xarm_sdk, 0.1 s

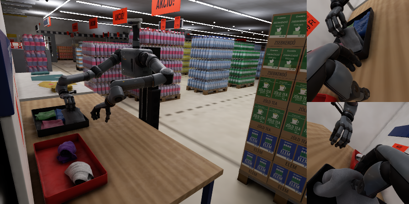R 636 129 113, 0 52 -86, 0 86 52, 7, tips 17 37 121, 25 60 124, 6 62 124, -13 57 121. L 514 345 95, 6 -12 -99, -48 87 -13, 52, tips 17 -13 124, 27 -81 125, 6 -81 125, -16 -81 121. Base. Camera 915 1365 537, -59 -75 -29, -79 61 4
right.set_servo_cartesian([635.7, 129.3, 113.0, 149.0, -0.2, -179.8])
right.set_gripper_position(65)
right.move_thumb(17.2, 37.1, 121.5)
right.move_index(24.7, 60.1, 124.3)
right.move_middle(5.6, 62.0, 123.9)
right.move_ring(-13.4, 56.9, 121.4)
left.set_servo_cartesian([514.1, 344.6, 94.7, -172.3, -0.2, -151.1])
left.set_gripper_position(457)
left.move_thumb(16.9, -12.5, 123.6)
left.move_index(26.6, -80.8, 124.8)
left.move_middle(5.6, -80.6, 124.8)
left.move_ring(-15.6, -81.0, 121.1)
base.move(0.0, 0.0, 0.0)

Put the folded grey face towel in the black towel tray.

right.set_servo_cartesian([635.9, 118.6, 102.7, 150.3, -0.3, -179.8])
right.set_gripper_position(0)
right.move_thumb(18.4, 46.0, 118.7)
right.move_index(23.7, 51.8, 121.3)
right.move_middle(5.6, 59.0, 122.6)
right.move_ring(-13.6, 56.0, 121.1)
left.set_gripper_position(460)
left.move_thumb(16.9, -13.1, 123.6)
left.move_index(26.6, -81.0, 124.8)
left.move_middle(5.6, -79.9, 124.8)
left.move_ring(-15.6, -81.2, 121.1)
base.move(-0.1, 0.0, 0.0)
